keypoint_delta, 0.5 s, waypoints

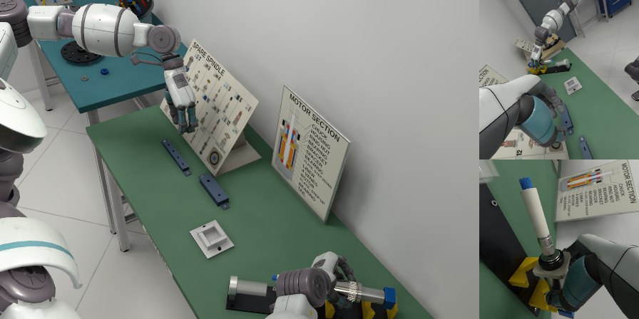R 340 1040 604, 71 71 -6, 10 -1 100, 39, tips 26 22 153, 35 80 155, 9 84 155. L -119 924 1075, 0 100 -1, -57 1 82, 29, tips 21 -34 154, 34 -82 154, 9 -83 154. Base. Camera 1143, 5 70 71, 100 -7 0

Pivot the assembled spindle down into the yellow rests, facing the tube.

R499513497504500524496500495t498534491i497482494m499484494 L498499500498501503503500496t500501499i500500500m500500500 B500500500
